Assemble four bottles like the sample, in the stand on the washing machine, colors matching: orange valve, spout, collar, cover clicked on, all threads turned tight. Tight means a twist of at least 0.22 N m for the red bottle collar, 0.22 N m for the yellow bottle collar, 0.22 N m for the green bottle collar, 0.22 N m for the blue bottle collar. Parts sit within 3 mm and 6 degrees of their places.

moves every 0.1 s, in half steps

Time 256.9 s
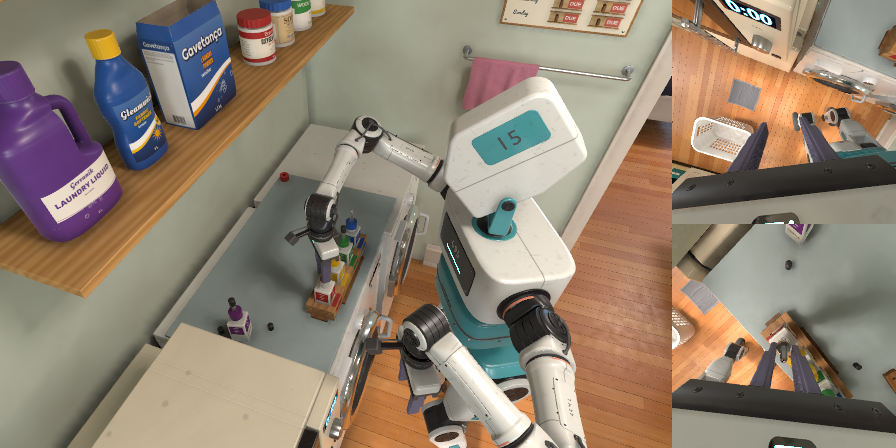C545 R487744435500600500462500592026e516670504 L535726342500600500485500599060e583680289

hold
R500484500
R500458500
R498440502500500500532
R497436507500502500500
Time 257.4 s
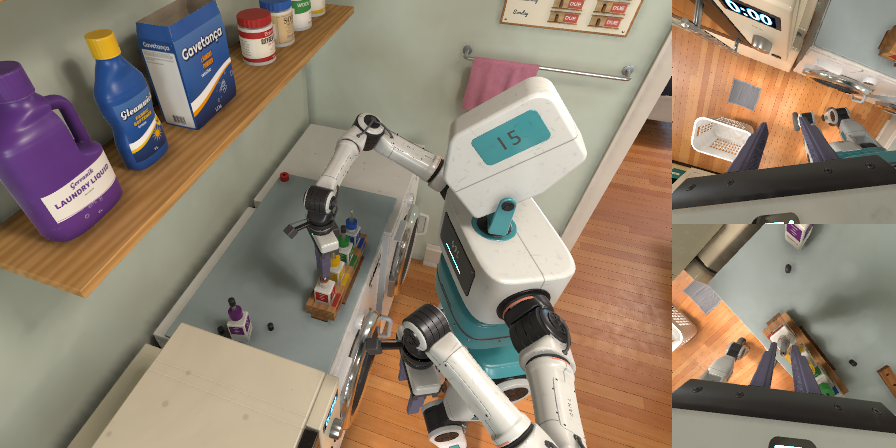C545 R486736435500600500462500592026e517667504 L535726342500600500485500599060e583680289

R491448526500506502500
R481472562499514506500
R471494590498522509500e532504573
R464510608496526511500e539512584
R462518615496526511500e541524585
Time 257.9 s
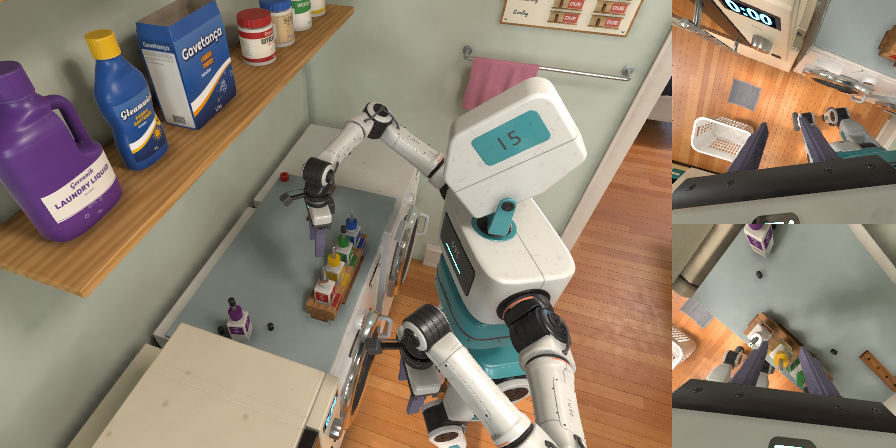C545 R480730454493600498477500597058e525667519 L535726342500600500485500599060e583681289

R462524617498528511500e541530577
R464528616501528512500e542532569
R463528614501526512500e542532560
R463530614501526512500e540532553
R462532615503528512500e541530546
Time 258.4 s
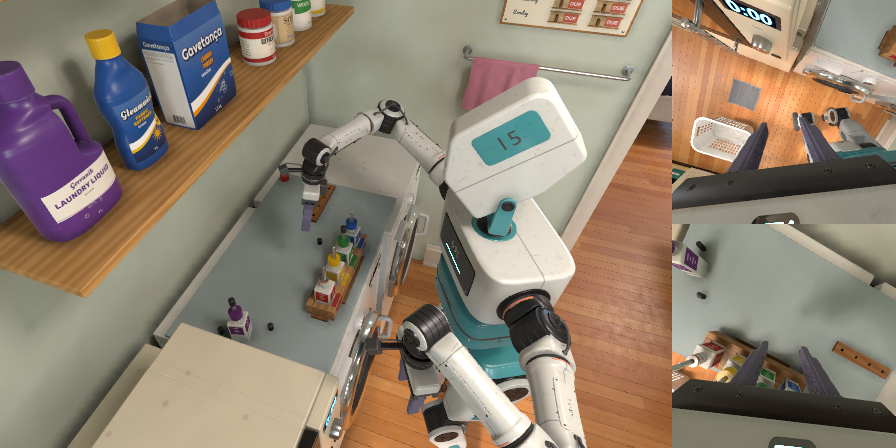C545 R471736483483599499500501600058e537676538 L535726342500600500485500599060e583681289

R462532615503528512500
R463532614503526512500
R464534616503526512500
R464534616505528511500
R463534614505528511500
